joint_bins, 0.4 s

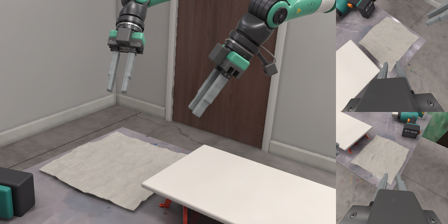R joints 17 -5 83 34 -52 -58, 362 -199 1022, 58 28 -77, 44 -90 0, 23. L joints -22 2 80 14 -52 -26, 348 12 1022, 40 -36 -84, -67 -74 0, 23. Torso joints 598. Base. Camera 1075 455 1339, -76 -54 -36, -59 80 4

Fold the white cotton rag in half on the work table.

128 129 122 130 132 125 74 128 129 123 129 132 126 72 125 128 128 128
